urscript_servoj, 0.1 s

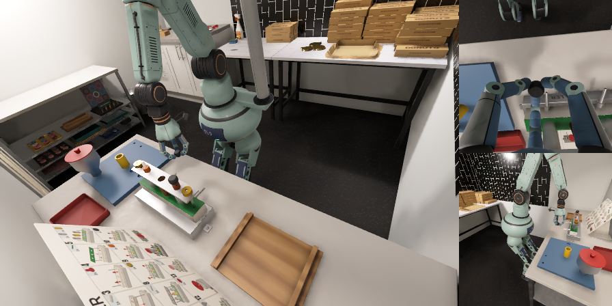R joints -9 12 136 -3 24 -44, 307 52 902, -1 0 -100, 57 82 0, 20, tips 0 -17 145, 16 9 145, -17 10 146. Torso joints 271. Base. Camera 633 653 1397, -54 -53 -65, -58 79 -17
servoj([-0.1576, 0.2152, 2.3708, -0.0474, 0.4241, -0.7670])
rq_move(218)
set_thumb([0.000, -0.017, 0.145])
set_index([0.016, 0.009, 0.145])
set_middle([-0.017, 0.010, 0.146])
set_torso([0.271])
set_base([0.000, 0.000, 0.0000])

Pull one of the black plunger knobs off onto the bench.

servoj([-0.1559, 0.3420, 2.3835, -0.0697, 0.2832, -0.7456])
rq_move(245)
set_thumb([0.000, 0.004, 0.133])
set_index([-0.013, -0.004, 0.126])
set_middle([0.014, -0.006, 0.125])
